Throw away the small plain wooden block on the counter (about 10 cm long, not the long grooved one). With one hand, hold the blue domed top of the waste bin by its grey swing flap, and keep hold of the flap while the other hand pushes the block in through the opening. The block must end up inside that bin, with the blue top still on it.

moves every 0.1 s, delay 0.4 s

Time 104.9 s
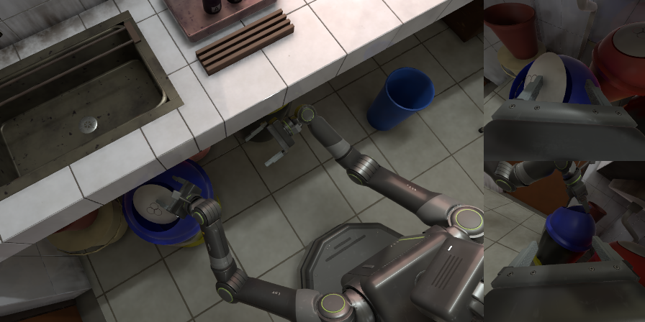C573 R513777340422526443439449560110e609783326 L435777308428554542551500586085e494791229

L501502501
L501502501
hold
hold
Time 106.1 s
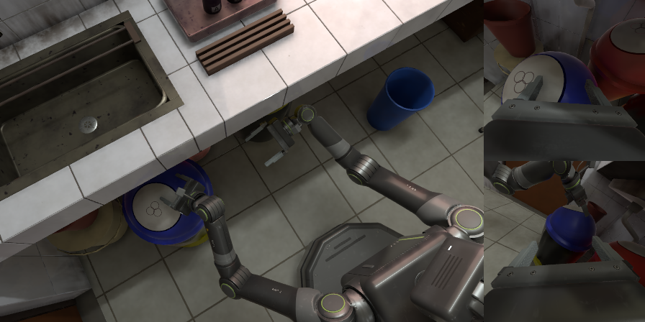C573 R512777340422526443439449560110e609783326 L438779309427554542551500586085e496793230

L502480475504500507500
L502487484502500504500
L501493493501500502500
hold
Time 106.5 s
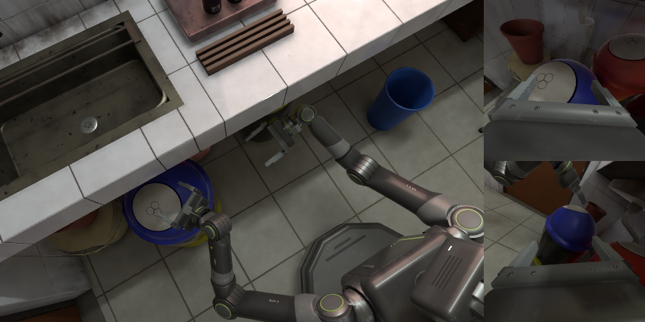C573 R513777340422526443439449560110e609783326 L441768295422544545551501586110e491789213

hold
hold
L501499499
hold
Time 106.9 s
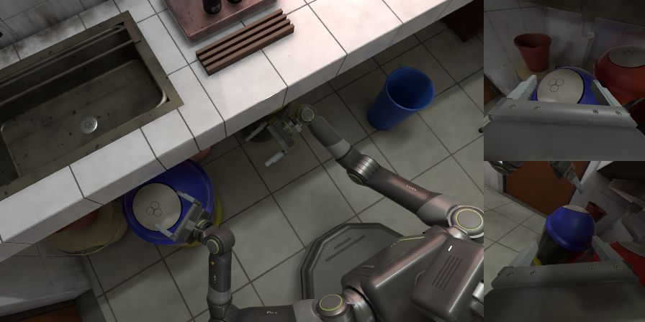C573 R513777340422526443439449560110e609783326 L441762288419536547551501586110e488782201

L500499499
L500499499
hold
hold
hold
